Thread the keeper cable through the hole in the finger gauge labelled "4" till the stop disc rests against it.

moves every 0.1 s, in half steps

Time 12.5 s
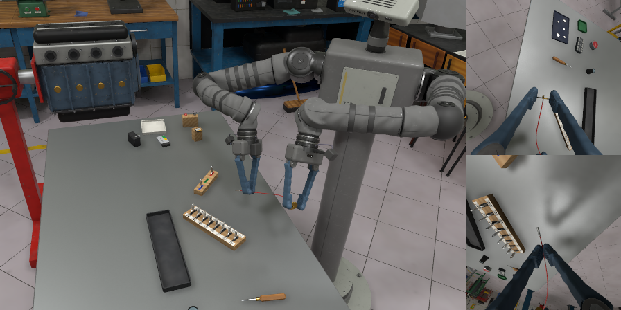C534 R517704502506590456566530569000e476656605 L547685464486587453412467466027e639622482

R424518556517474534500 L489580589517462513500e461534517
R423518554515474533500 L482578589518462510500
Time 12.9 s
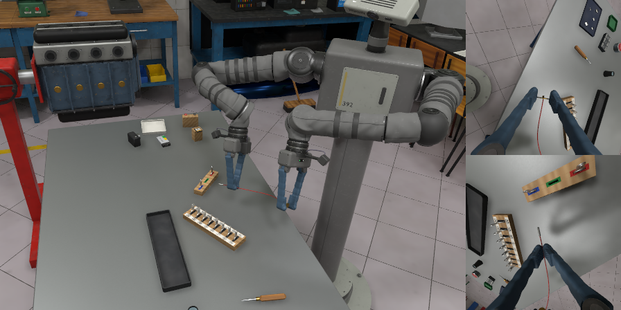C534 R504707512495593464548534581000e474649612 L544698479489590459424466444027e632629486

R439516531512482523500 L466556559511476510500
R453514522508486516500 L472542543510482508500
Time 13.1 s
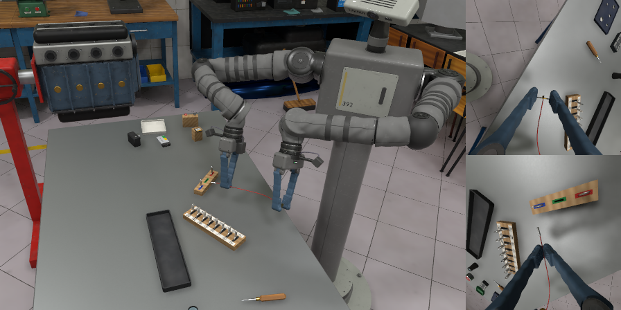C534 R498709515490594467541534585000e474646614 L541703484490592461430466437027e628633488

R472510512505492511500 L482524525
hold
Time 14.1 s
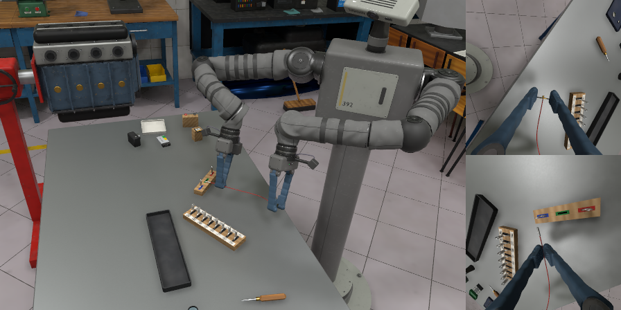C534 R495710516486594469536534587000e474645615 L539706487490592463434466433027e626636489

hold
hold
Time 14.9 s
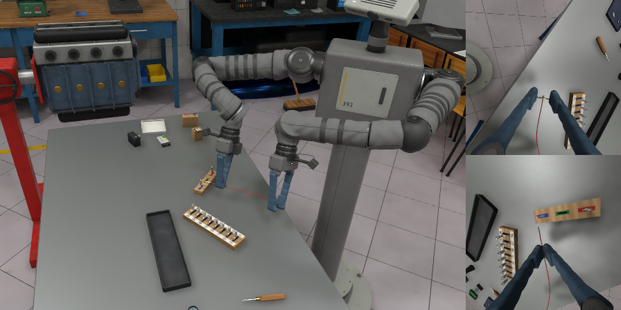C534 R495710516486594469536534587000e474645615 L539706488490592463434466433027e626636489

hold
hold
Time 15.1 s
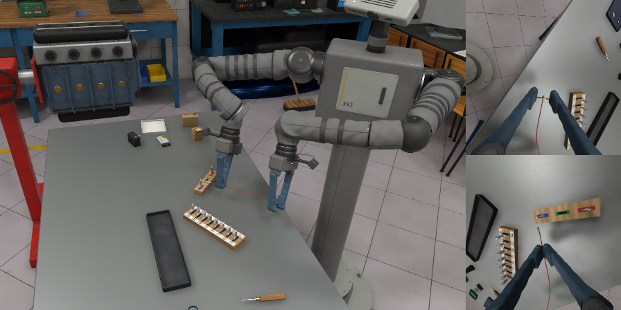C534 R495710516486594469536534587000e474645615 L539706488490592463434466433027e626636489

hold
hold
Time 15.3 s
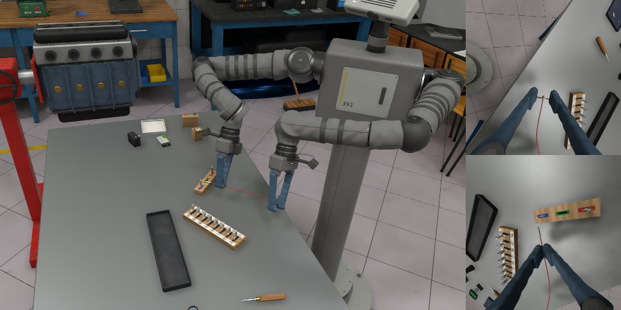C534 R495710516486594469536534587000e474645615 L539706488490592463434466433027e626636489

hold
hold
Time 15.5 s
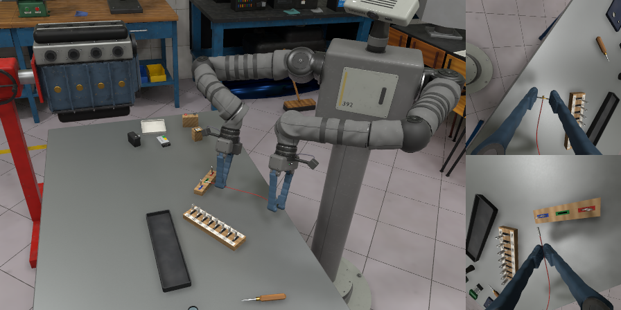C534 R495710516486594469536534587000e474645615 L539706488490592463434466433027e626636489

hold
hold
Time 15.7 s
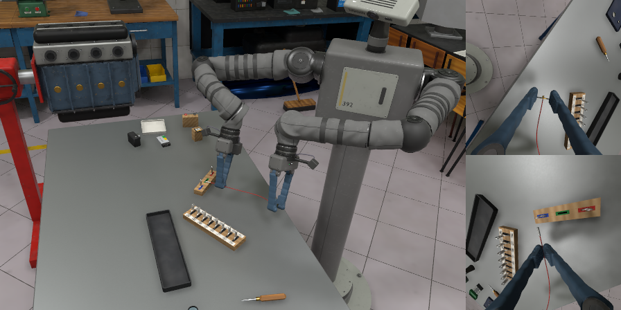C534 R495710516486594469536534587000e474645615 L539706488490592463434466433027e626636489

hold
hold
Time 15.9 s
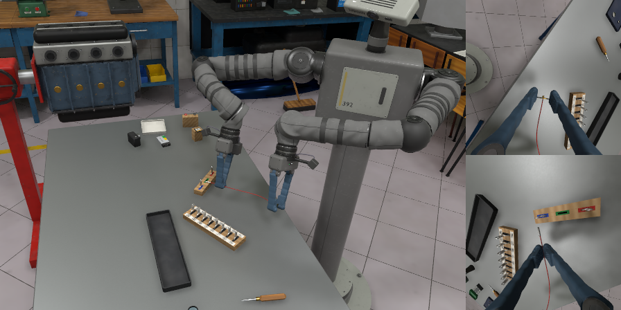C534 R495710516486594469536534587000e474645615 L539706488490592463434466433027e626636489

hold
hold
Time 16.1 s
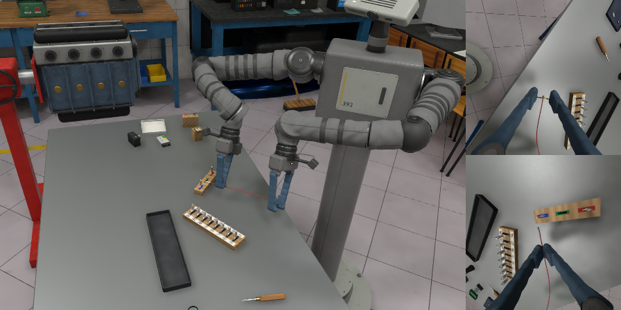C534 R495710516486594469536534587000e474645615 L539706488490592463434466433027e626636489

hold
hold
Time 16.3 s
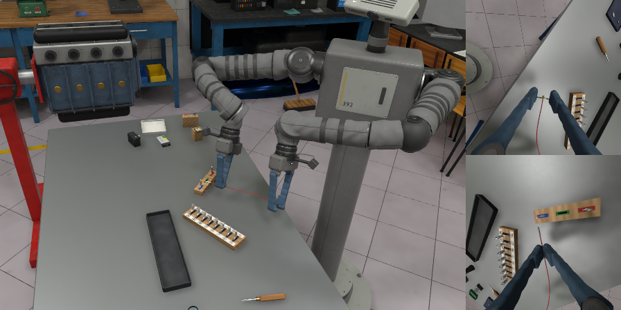C534 R495710516486594469536534587000e474645615 L539706488490592463434466433027e626636489

hold
hold
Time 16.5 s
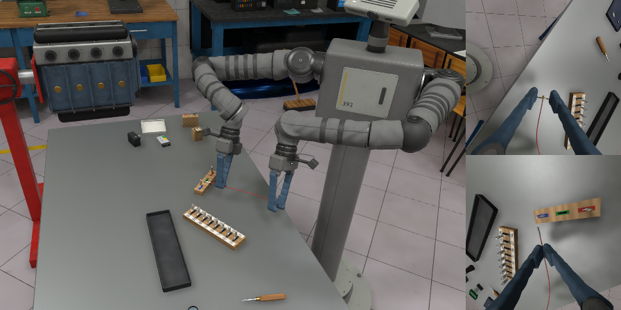C534 R495710516486594469536534587000e474645615 L539706487490592463434466433027e626636489

hold
hold
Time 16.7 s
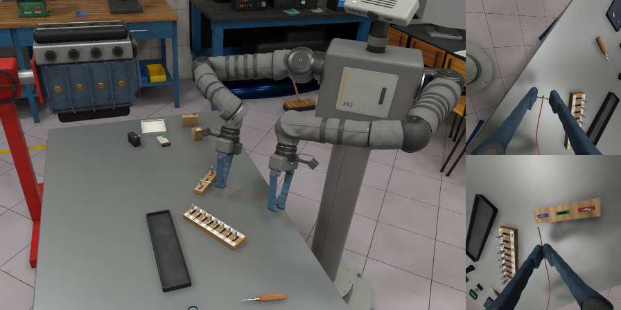C534 R495710516486594469536534587000e474645615 L539706487490592463434466433027e626636489

hold
hold
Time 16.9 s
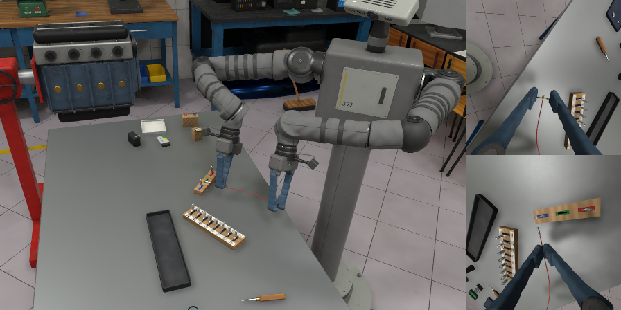C534 R495710516486594469536534587000e474645615 L539706488490592463434466433027e626636489

hold
hold
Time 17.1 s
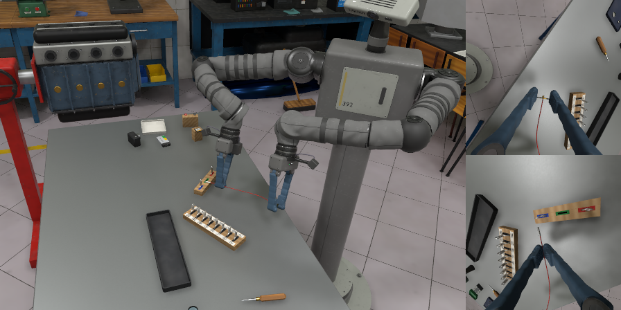C534 R495710516486594469536534587000e474645615 L539706488490592463434466433027e626636489

hold
hold
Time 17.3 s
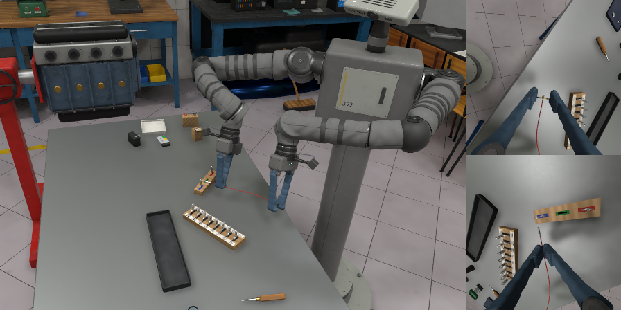C534 R495710516486594469536534587000e474645615 L539706487490592463434466433027e626636489

hold
hold
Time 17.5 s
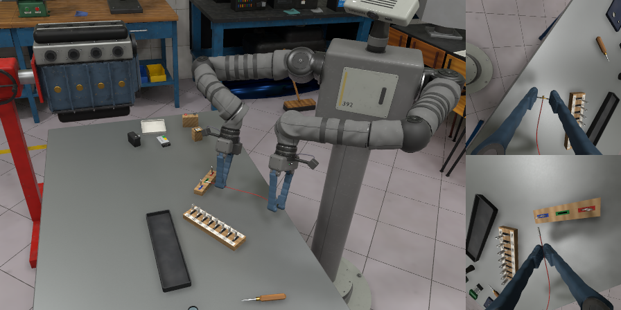C534 R495710516486594469536534587000e474645615 L539706488490592463434466433027e626636489

hold
hold
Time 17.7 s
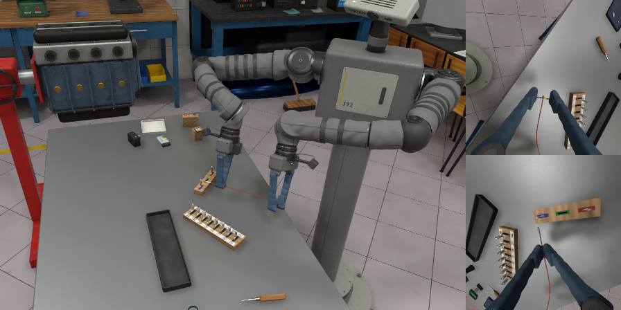C534 R495710516486594469536534587000e474645615 L539706488490592463434466433027e626636489

hold
hold
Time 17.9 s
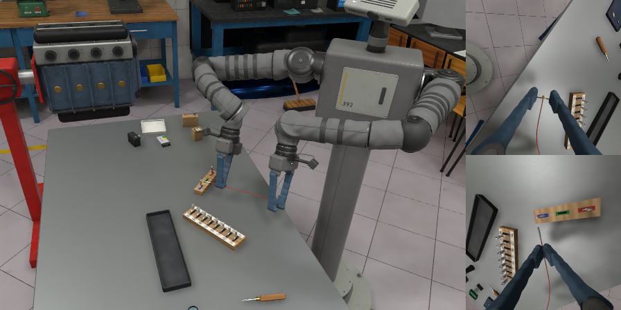C534 R495710516486594469536534587000e474645615 L539706488490592463434466433027e626636489

hold
hold
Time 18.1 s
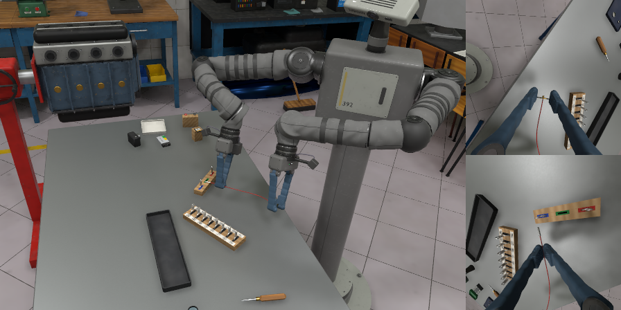C534 R495710516486594469536534587000e474645615 L539706488490592463434466433027e626636489

hold
hold
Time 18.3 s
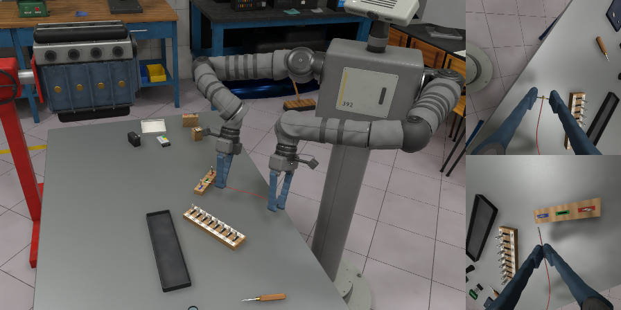C534 R495710516486594469536534587000e474645615 L539706488490592463434466433027e626636489

hold
hold
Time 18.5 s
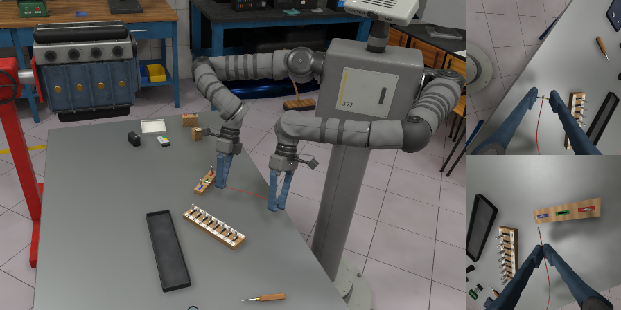C534 R495710516486594469536534587000e474645615 L539706488490592463434466433027e626636489

hold
hold
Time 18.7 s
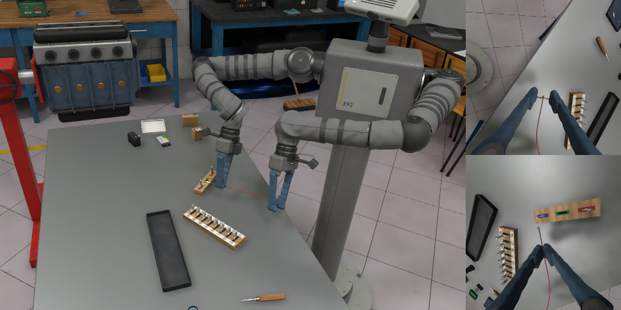C534 R495710516486594469536534587000e474645615 L539706488490592463434466433027e626636489

hold
hold
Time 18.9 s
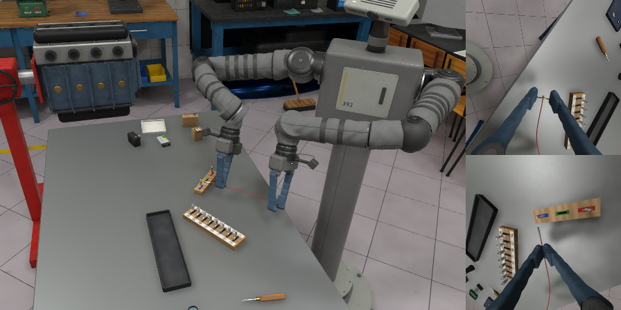C534 R495710516486594469536534587000e474645615 L539706488490592463434466433027e626636489

hold
hold
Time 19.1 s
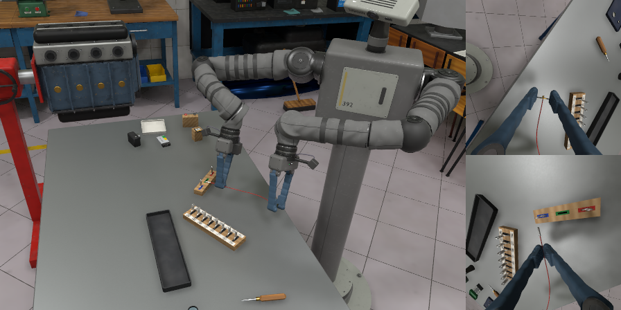C534 R495710516486594469536534587000e474645615 L539706488490592463434466433027e626636489

hold
hold
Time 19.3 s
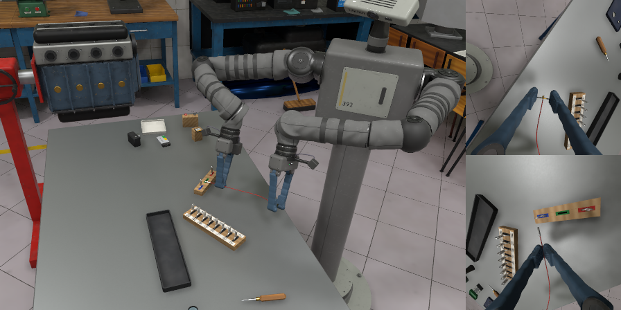C534 R495710516486594469536534587000e474645615 L539706488490592463434466433027e626636489

hold
hold
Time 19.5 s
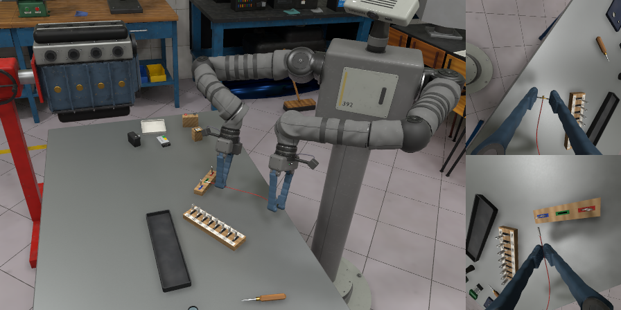C534 R495710516486594469536534587000e474645615 L539706488490592463434466433027e626636489

hold
hold
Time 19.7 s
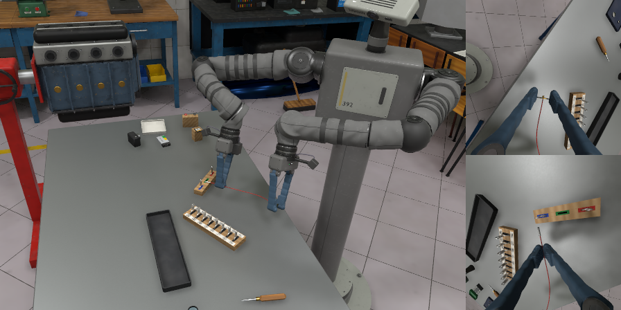C534 R495710516486594469536534587000e474645615 L539706488490592463434466433027e626636489

hold
hold
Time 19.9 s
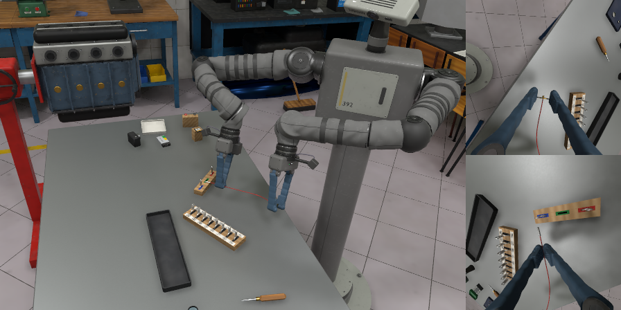C534 R495710516486594469536534587000e474645615 L539706488490592463434466433027e626636489

hold
hold
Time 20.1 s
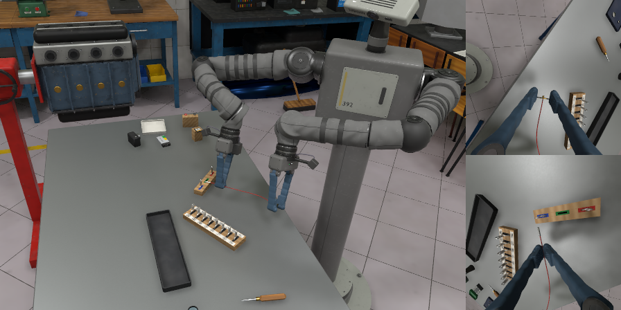C534 R495710516486594469536534587000e474645615 L539706488490592463434466433027e626636489

hold
hold
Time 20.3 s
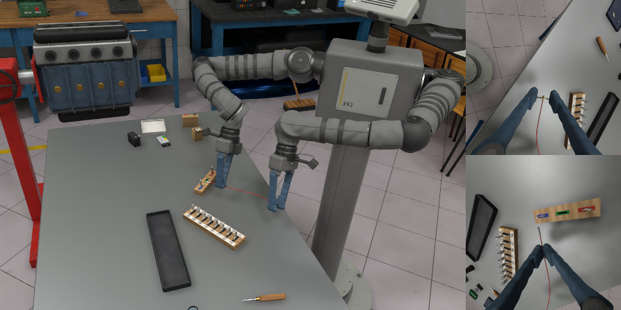C534 R495710516486594469536534587000e474645615 L539706488490592463434466433027e626636489

hold
hold
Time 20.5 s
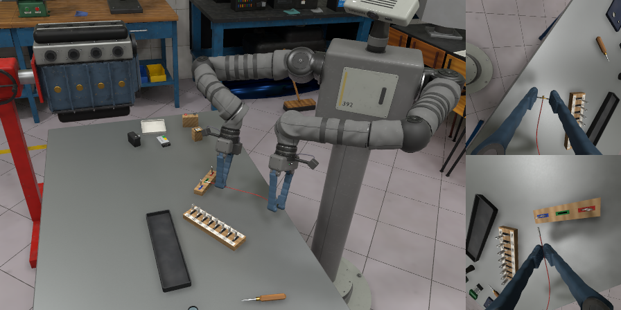C534 R495710516486594469536534587000e474645615 L539706488490592463434466433027e626636489

hold
hold
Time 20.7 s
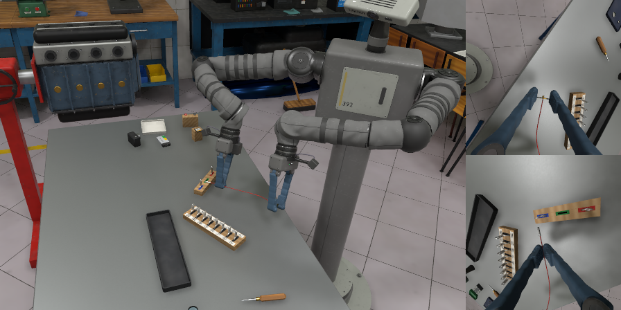C534 R495710516486594469536534587000e474645615 L539706488490592463434466433027e626636489

hold
hold
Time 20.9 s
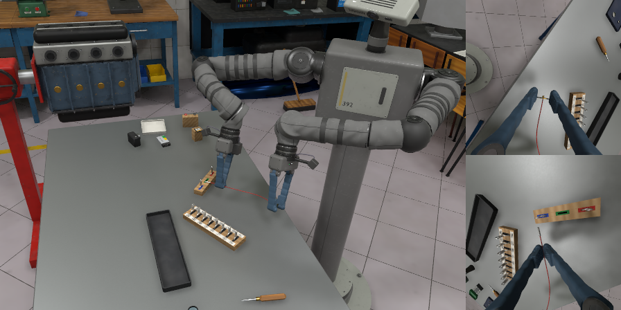C534 R495710516486594469536534587000e474645615 L539706488490592463434466433027e626636489

hold
hold
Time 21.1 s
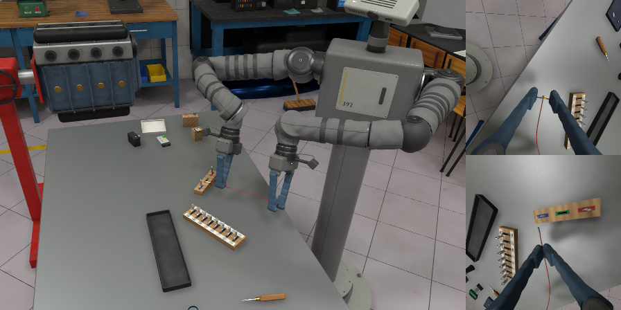C534 R495710516486594469536534587000e474645615 L539706488490592463434466433027e626636489

hold
hold
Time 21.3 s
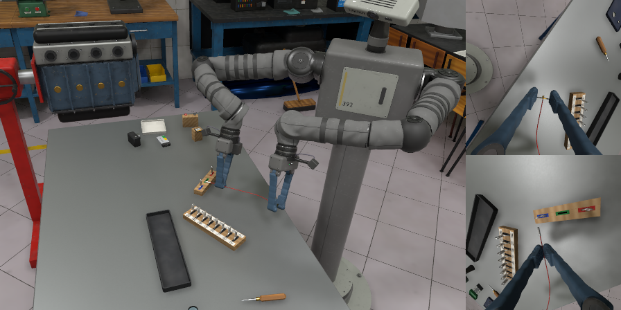C534 R495710516486594469536534587000e474645615 L539706488490592463434466433027e626636489

hold
hold
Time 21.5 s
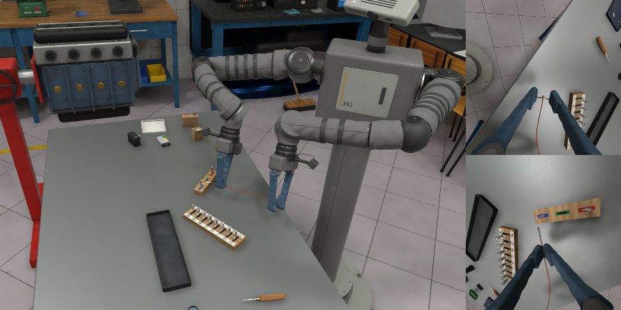C534 R495710516486594469536534587000e474645615 L539706488490592463434466433027e626636489

hold
hold
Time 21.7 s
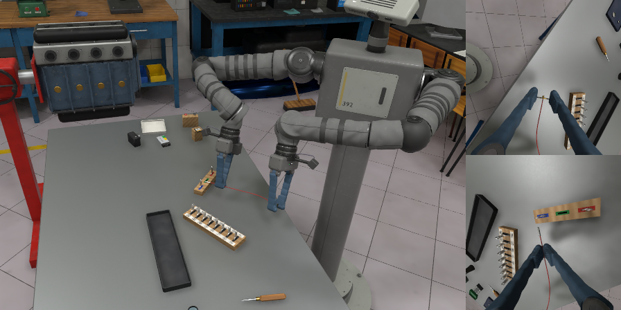C534 R495710516486594469536534587000e474645615 L539706488490592463434466433027e626636489

hold
hold
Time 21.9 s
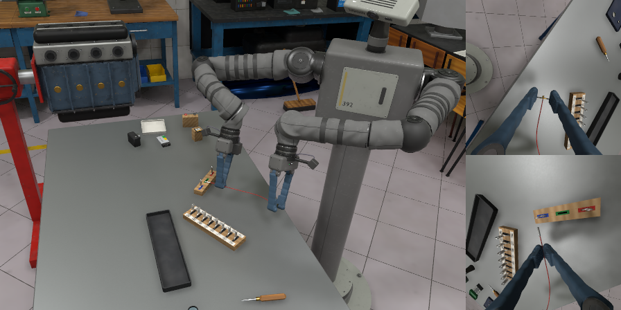C534 R495710516486594469536534587000e474645615 L539706488490592463434466433027e626636489

hold
hold
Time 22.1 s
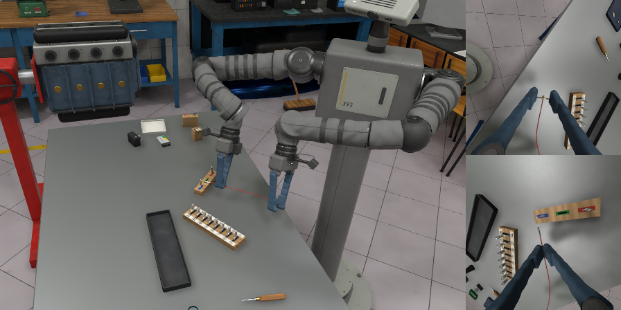C534 R495710516486594469536534587000e474645615 L539706488490592463434466433027e626636489

hold
hold
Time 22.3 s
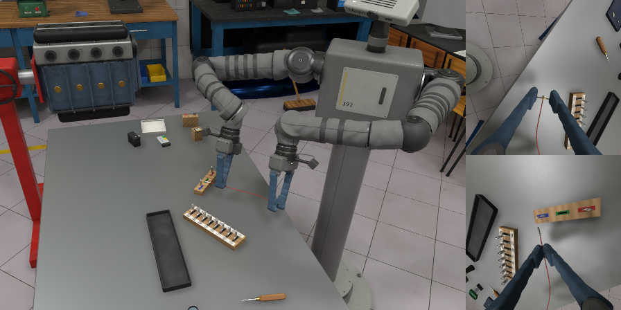C534 R495710516486594469536534587000e474645615 L539706488490592463434466433027e626636489

hold
hold
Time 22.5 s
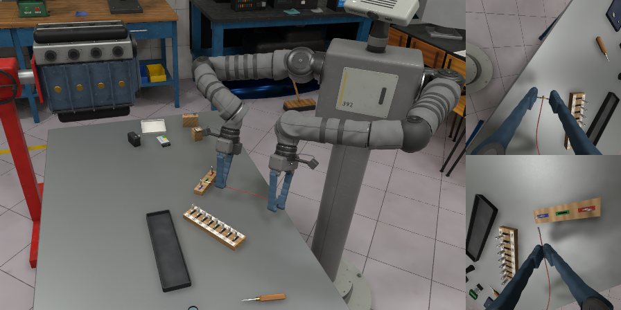C534 R495710516486594469536534587000e474645615 L539706488490592463434466433027e626636489

hold
hold
